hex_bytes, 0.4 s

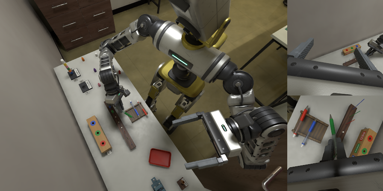R -99 702 252, 22 88 -42, -31 -35 -88, 9. L 119 390 48, -93 31 -20, -10 30 95, 110. Base. Camera 1634, 3 90 43, 100 -3 0

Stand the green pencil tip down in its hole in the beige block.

6BFABC73487060024DFFF800800800800800800000800800800
